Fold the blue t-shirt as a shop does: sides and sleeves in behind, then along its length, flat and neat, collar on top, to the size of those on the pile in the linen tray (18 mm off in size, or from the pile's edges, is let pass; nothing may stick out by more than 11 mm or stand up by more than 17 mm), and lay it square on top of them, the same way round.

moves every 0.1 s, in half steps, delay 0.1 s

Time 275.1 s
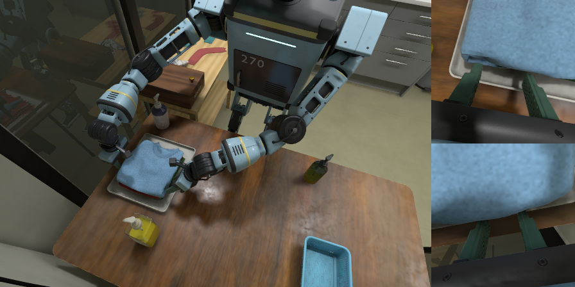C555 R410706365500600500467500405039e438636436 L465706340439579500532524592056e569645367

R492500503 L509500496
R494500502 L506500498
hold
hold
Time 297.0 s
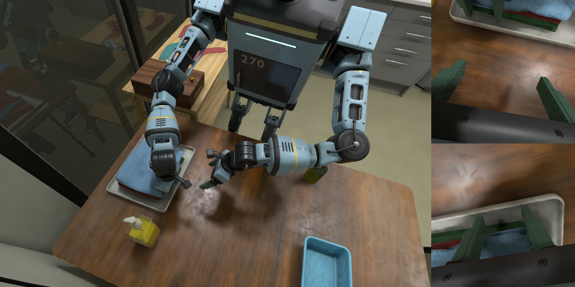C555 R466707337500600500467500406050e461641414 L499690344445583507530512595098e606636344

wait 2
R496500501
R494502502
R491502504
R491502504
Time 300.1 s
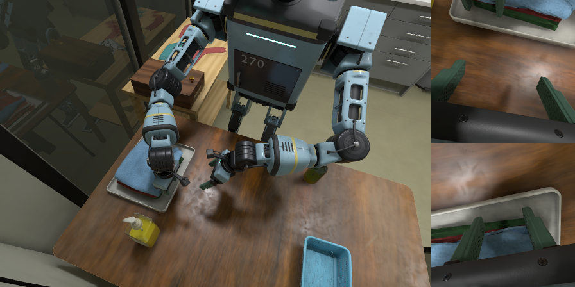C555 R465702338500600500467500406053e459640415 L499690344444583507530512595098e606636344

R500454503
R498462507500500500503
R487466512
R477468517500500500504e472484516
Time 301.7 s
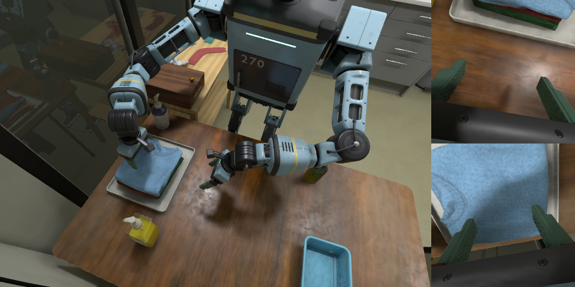C555 R436682358500600499467500406076e437632435 L499690344444583507530512595098e606636344

R465498526
R466498525
R468500524
R469500523501500502504
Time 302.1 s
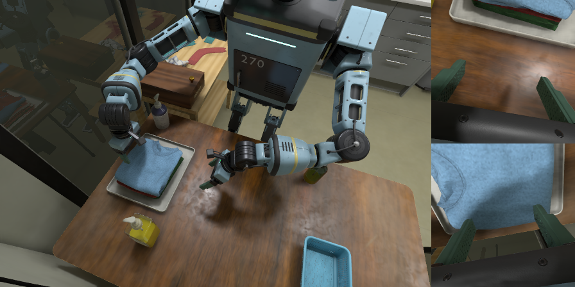C555 R428681364500600499467499406080e433631441 L499690344444583507530512595098e606636344

R471500521
R473498520
R477500517
R481500514
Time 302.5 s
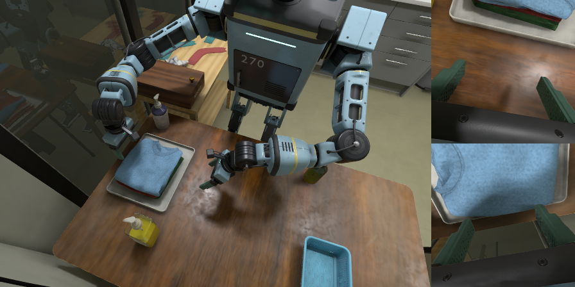C555 R422681368499600500467500406084e431630445 L499690344444583507530512595098e606636344

R487500510
hold
hold
hold
R493504500500500500497 L490504500500502500496
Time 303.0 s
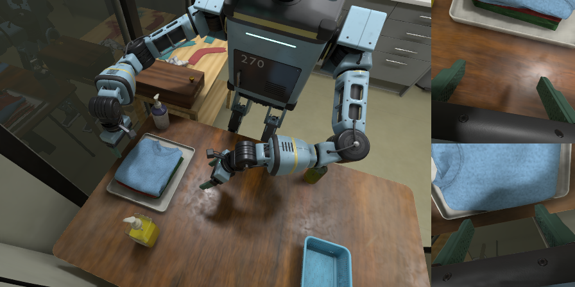C555 R420681370499600500467500406084e430630447 L499690344445583507530512595098e606636344

R484510502500500500492 L480508500501502502491
R478516504500502500500 L471510501503502500500
R476518505500502500495 L468512501503502500493
R475518503500502500500 L465512503502502503500
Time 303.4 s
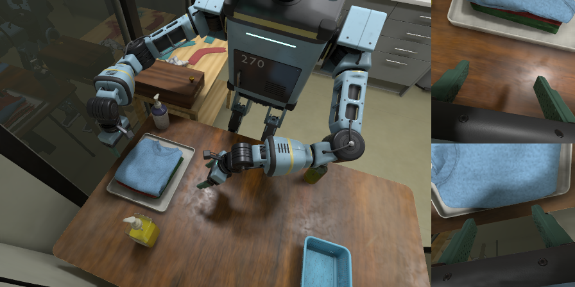C555 R417683370499600500467500406076e430630447 L496692344444583508531511595089e602637345

R475520503500502500494 L464516502502502503492
R475524503500502500500 L460518503502504503500
R477528502500502500493 L458518507502504503492
R481530501500502500500 L456518508502502503500
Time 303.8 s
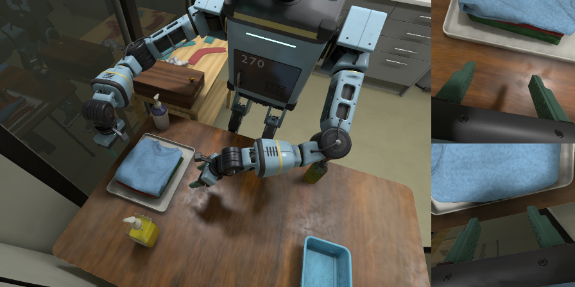C555 R411688371500600500465500406065e431631447 L487695345443581512533510594074e594639348

R486530501500502500496 L458520507502502503493
R489530498 L459520508504504502500
R495530496500502500500 L460520510504504502493
R498532497 L463520510
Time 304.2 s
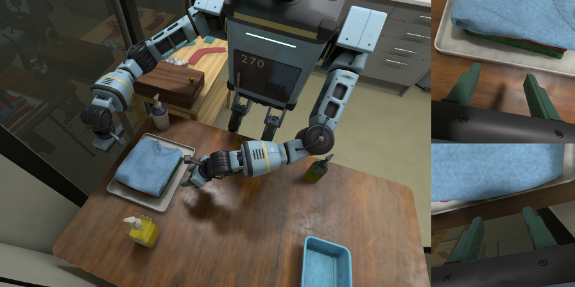C555 R408695371500600500464500407054e433633445 L478699346442580515535508593059e584641354

R498532497498500501497 L464520509501502502500
R499528498 L467516509
R499524498500500500500 L473514510
R500514500 L484508505e479486508
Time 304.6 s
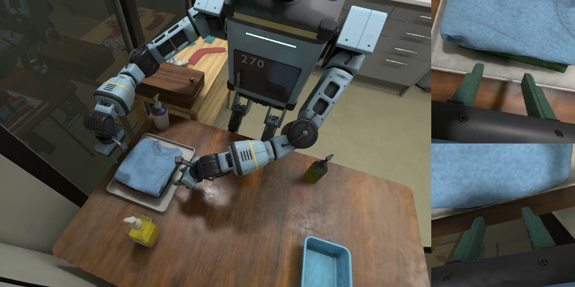C555 R407702370500600500463500407051e434635443 L470703349441579518537507593053e574642360

Le491480492
R500500500 Le499480488
Le498482491
L499500498501500502497e495480494
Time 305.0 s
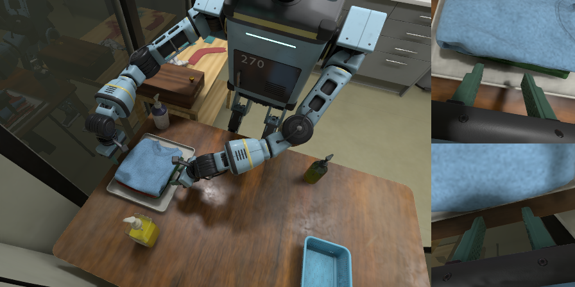C555 R408704370500600500463500407051e435636442 L468705349441579517537507593053e571638361

R500508500 L494506502
R500516497 L485510506
R503514498 L486508508
R508504497 L491502504
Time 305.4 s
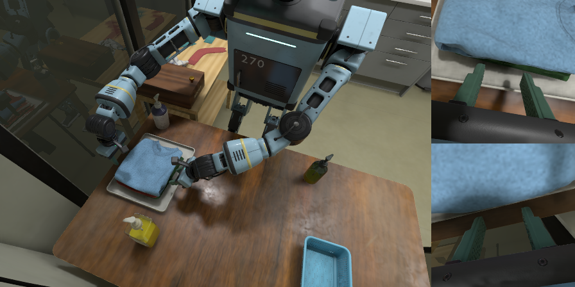C555 R407705370500600500463500407051e436636441 L466706350440578518537507593050e568636362

R509500496 L494500502
R512500496 L494500502
R514502495e498496501 L492502503
R515502494 L491500504
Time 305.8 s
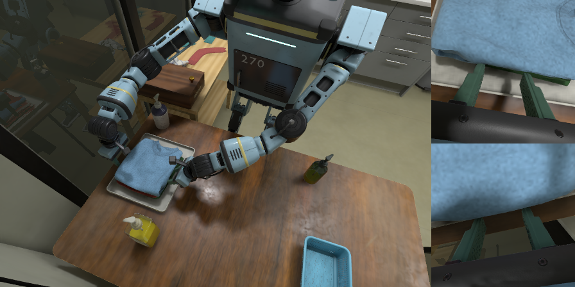C555 R410706369500600500463500407051e436637441 L465706350440578518537507593050e566636364

R515500494500500500497 L491500504
R518500494 L491502504
R517498493 L489502506
R515498494 L490500503
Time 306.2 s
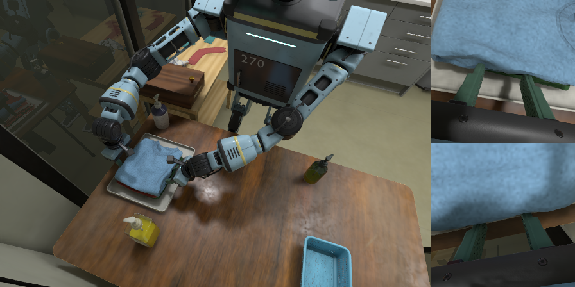C555 R413706368500600500463500407048e436637441 L462706351441578518537507593050e563636367

R515498494 L491500502
R514500495 L492500503
R512500496 L494500502
R509500496500500500503 L494502502
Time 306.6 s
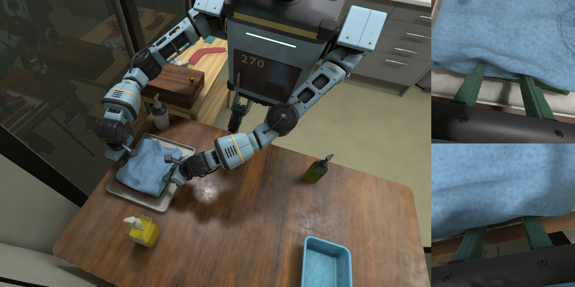C555 R416706367500600500463500407048e436637441 L460706352440578518537507593049e560636370

R506500498 L497502502499500498500
hold
R500500500500500500497
hold
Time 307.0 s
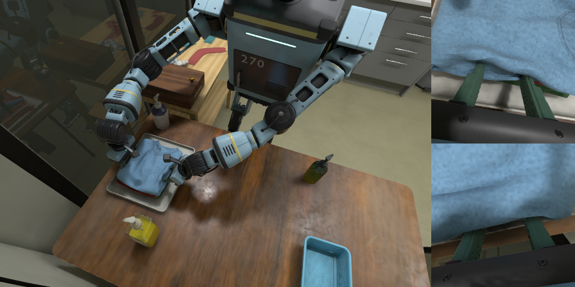C555 R418705366500600500463500407051e437638441 L460706352441579518537507593049e558635371

hold
hold
hold
R490498503 L506500495
R480498507 L512500493
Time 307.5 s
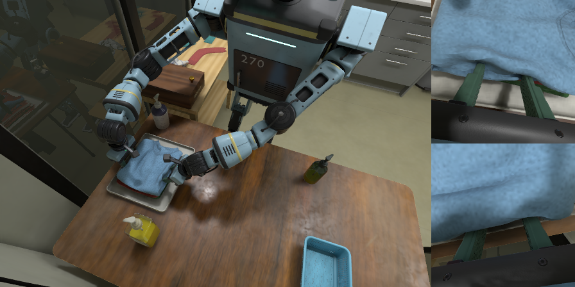C555 R418705366500600500463500407048e437638441 L460706352441579518537507593049e558635371

R476500511 L518500491
R474500512 L520498493
R477498509 L520498490
R480496507500500500504 L518498491500500500505
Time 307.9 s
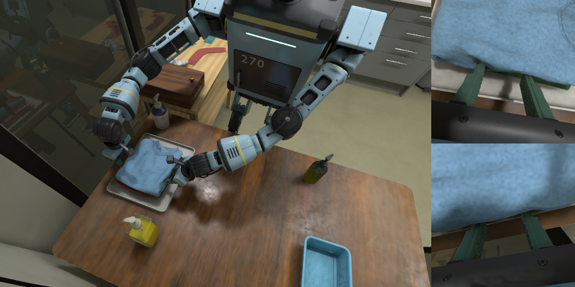C555 R413705368500600500463500407048e436637441 L463706351441579517537507593050e564636366

R486488505 L518496494
R494476502500500500503 L519492496499500498505
R498464501 L519488496497498500500
R498458501500502500503 L518484497497498500505e523482471
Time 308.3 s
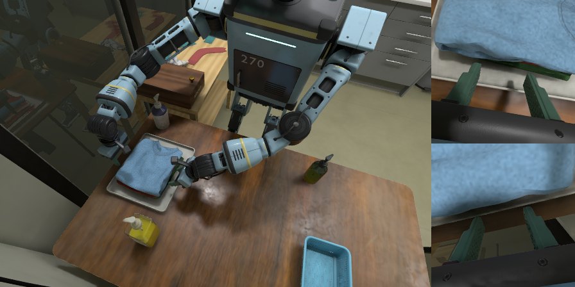C555 R410703369500600500463500407055e435635442 L467705349441579517537507593060e570636360

R500460500 L516480498499498498500
R506468498500500500503 L514476499499498498505
R513474498 L512474499498500497500
R516476495500500500503 L510470500498500497503
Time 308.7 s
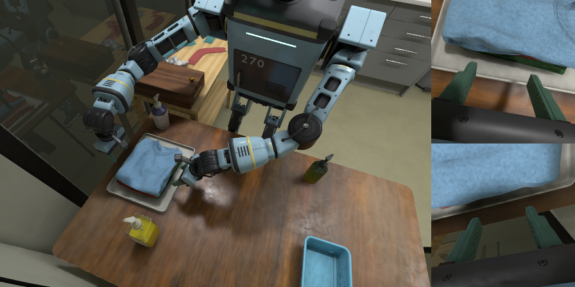C555 R410694369500600500463500407061e433633443 L471701349442580514535509593070e575632354

R519478496 L508470501
R521482495 L507474502499498498503
R521484495 L504476502
R518488494 L502480503
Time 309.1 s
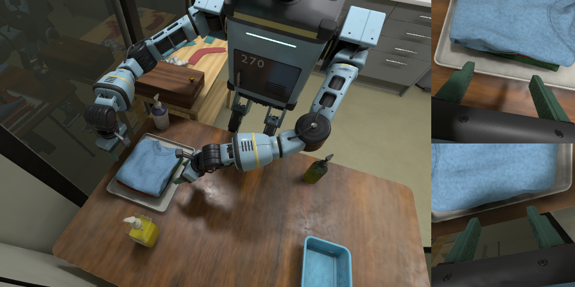C555 R414689368500600500463500407064e432632444 L473695349443581513534510593076e577627351

R510494497 L501488502
L500496500
L500500500
hold
L500500500500500500497
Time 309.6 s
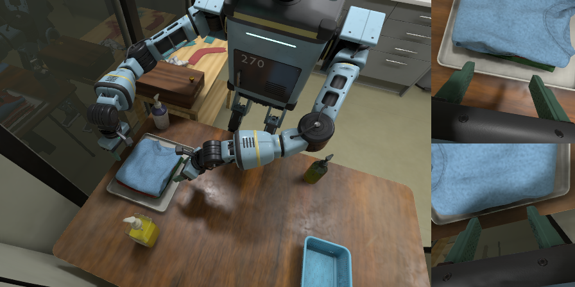C555 R417688368500600500463500407064e432631444 L473692349443581512534510594076e578626350

R504504499 L493500500500496500500
R508506497500500500497 L486500501501494502497
R509508496 L481500501502492503500
R508510494500500500497 L481500501504490505495
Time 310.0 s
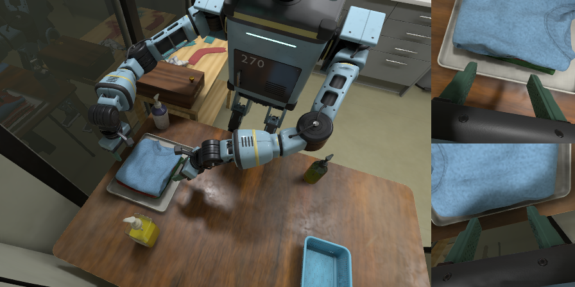C555 R417688367500600500463500407063e432632444 L472692349442581511532510594070e577626350

R511512494 L478500504504488505500
R511512494 L477502502504488505495
R511514494 L477500502504488505500e483498510
R509514496500500500496 L477500502504486505495e482496509
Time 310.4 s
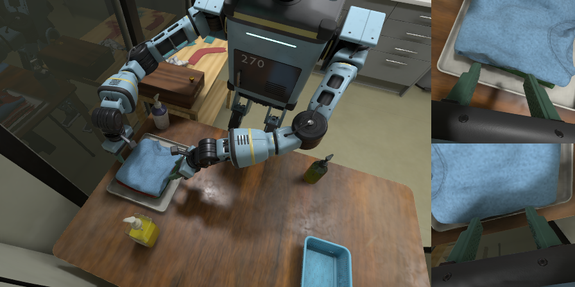C555 R420691366500600500463500407060e433633443 L467692350439579508523508597060e574627353

R508516497 L476500501504484505500
R506518498 L477504502505484506494
R503516498 L478502501505484506500
R503518498 L478502501505484504495
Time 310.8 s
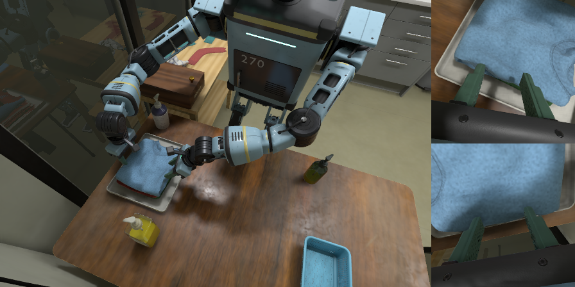C555 R421694365500600500463500407056e435635442 L462692350435576504512505599049e571627355

R502518499 L480502503505484504500
R500518500 L482504503505484506495
R502518499 L485504503505486506500
R502518499500500500497 L487506502504488505500
